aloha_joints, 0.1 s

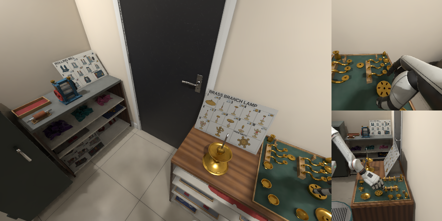R joints 37 30 109 76 19 -73, 640 -296 869, 20 29 -94, 81 -59 -1, 55, tips 21 14 177, 21 119 178, 9 62 105, -14 57 94, -30 56 84. Torso joints 517. Base. Camera 13 199 1591, 63 40 -66, 53 -85 0
[0.642, 0.527, 1.900, 1.325, 0.335, -1.273, 0.40, 0.021, 0.014, 0.177, 0.021, 0.119, 0.178, 0.009, 0.062, 0.105, -0.014, 0.057, 0.094, -0.030, 0.056, 0.084, 0.517, 0.000, 0.000, 0.000]

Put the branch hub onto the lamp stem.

[0.636, 0.553, 1.889, 1.439, 0.283, -1.334, 0.40, 0.021, 0.014, 0.177, 0.021, 0.119, 0.178, 0.009, 0.061, 0.105, -0.014, 0.057, 0.094, -0.030, 0.056, 0.084, 0.517, 0.000, 0.000, 0.000]
